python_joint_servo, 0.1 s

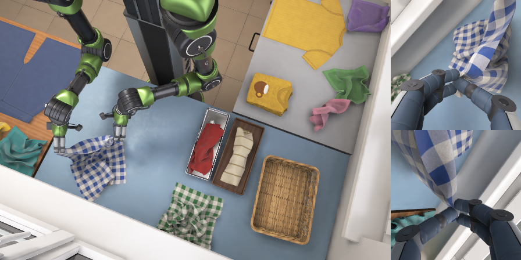R joints -8 -7 121 -23 -100 -27, 528 -213 187, 76 3 -65, 51 59 62, 0, tips 0 -7 143, 12 6 144, -12 7 144. L joints -42 -18 132 10 -84 73, 398 -1 200, 75 -4 -66, -51 -67 -54, 0, tips 0 6 142, 12 -4 144, -12 -5 144. Torso joints 678. Base. Camera 485 386 1268, -22 -7 -97, -35 94 1
right.servo_j([-0.136, -0.130, 2.118, -0.405, -1.753, -0.468])
right.gripper.move(0.000)
right.move_thumb(0.000, -0.007, 0.143)
right.move_index(0.012, 0.006, 0.144)
right.move_middle(-0.012, 0.007, 0.144)
left.servo_j([-0.732, -0.314, 2.301, 0.179, -1.462, 1.279])
left.gripper.move(0.000)
left.move_thumb(0.000, 0.006, 0.142)
left.move_index(0.012, -0.004, 0.144)
left.move_middle(-0.012, -0.005, 0.144)
torso.move(0.678)
base.move(0.000, 0.000, 0.000)

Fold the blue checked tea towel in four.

right.servo_j([-0.151, -0.135, 2.158, -0.364, -1.730, -0.365])
right.move_thumb(0.000, 0.007, 0.135)
right.move_index(0.012, -0.004, 0.139)
right.move_middle(-0.012, -0.004, 0.139)
left.servo_j([-0.676, -0.301, 2.320, 0.107, -1.516, 1.116])
left.move_thumb(0.000, -0.008, 0.135)
left.move_index(0.012, 0.007, 0.139)
left.move_middle(-0.012, 0.005, 0.139)
